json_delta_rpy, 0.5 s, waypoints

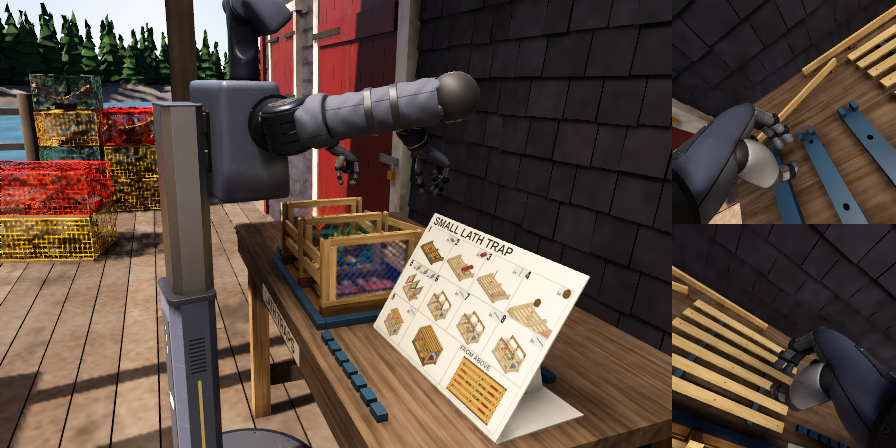R 517 -138 274, 1 8 -100, 98 -19 -1, 18, tips 15 30 125, 24 63 125, 7 63 125, -10 40 66, -22 39 60. L 557 378 203, -8 -11 -99, -98 17 6, 24, tips 14 -27 124, 24 -66 125, 6 -66 125, -10 -40 66, -21 -39 59. Base. Camera -343 -1180 545, 46 84 -27, 88 -48 2

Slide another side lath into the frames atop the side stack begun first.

{"right": {"position": {"x": -0.8, "y": 1.0, "z": 0.4}, "rotation": {"roll": -0.1, "pitch": -0.1, "yaw": 0.0}, "thumb": {"thumb_x": 0.0, "thumb_y": 0.5, "thumb_z": -0.7}, "index": {"index_x": 0.0, "index_y": 0.2, "index_z": 0.3}, "middle": {"middle_x": 0.0, "middle_y": 0.1, "middle_z": 0.0}, "ring": {"ring_x": 0.0, "ring_y": 0.1, "ring_z": -0.1}, "little": {"little_x": 0.2, "little_y": -0.1, "little_z": 0.0}}, "left": {"position": {"x": -1.3, "y": 0.8, "z": 0.2}, "rotation": {"roll": 0.0, "pitch": -0.1, "yaw": 0.0}, "thumb": {"thumb_x": 0.1, "thumb_y": 0.1, "thumb_z": 0.0}, "middle": {"middle_x": 0.0, "middle_y": -0.3, "middle_z": 0.0}, "ring": {"ring_x": 0.0, "ring_y": -0.1, "ring_z": -0.5}, "little": {"little_x": 0.2, "little_y": 0.1, "little_z": 0.1}}, "base": {"forward": 3.8, "left": -0.3, "turn_left": -10.6}}
